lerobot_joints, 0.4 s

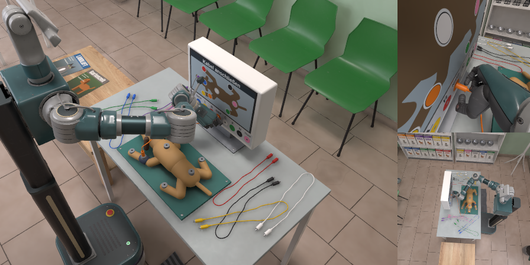R joints 82 32 -109 91 -140 84 -15, 643 -152 114, 51 14 -85, 17 -98 -6, 13, tips 17 28 106, 17 67 108, 6 44 72, -10 40 62, -22 39 57. Torso joints 754. Base. Camera -40 -985 1209, 39 55 -74, 82 -58 0
{"j1.pos": 81.9, "j2.pos": 31.7, "j3.pos": -108.7, "j4.pos": 91.1, "j5.pos": -140.5, "j6.pos": 84.1, "j7.pos": -14.9, "grip.pos": 13, "thumb_x.pos": 17.1, "thumb_y.pos": 27.7, "thumb_z.pos": 106.3, "index_x.pos": 17.5, "index_y.pos": 67.2, "index_z.pos": 108.0, "middle_x.pos": 6.2, "middle_y.pos": 44.0, "middle_z.pos": 71.8, "ring_x.pos": -9.9, "ring_y.pos": 40.1, "ring_z.pos": 61.8, "little_x.pos": -21.7, "little_y.pos": 38.9, "little_z.pos": 56.7, "t1.pos": 753.6, "forward.pos": 0.0, "left.pos": 0.0, "turn_left.pos": 0.0}

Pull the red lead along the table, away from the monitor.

{"j1.pos": 83.0, "j2.pos": 32.9, "j3.pos": -108.7, "j4.pos": 93.3, "j5.pos": -140.1, "j6.pos": 84.7, "j7.pos": -15.8, "grip.pos": 13, "thumb_x.pos": 17.5, "thumb_y.pos": 28.3, "thumb_z.pos": 105.8, "index_x.pos": 17.2, "index_y.pos": 67.6, "index_z.pos": 107.6, "middle_x.pos": 6.5, "middle_y.pos": 43.1, "middle_z.pos": 73.8, "ring_x.pos": -9.9, "ring_y.pos": 40.0, "ring_z.pos": 65.0, "little_x.pos": -21.0, "little_y.pos": 38.6, "little_z.pos": 58.2, "t1.pos": 753.7, "forward.pos": 0.0, "left.pos": 0.0, "turn_left.pos": 0.0}
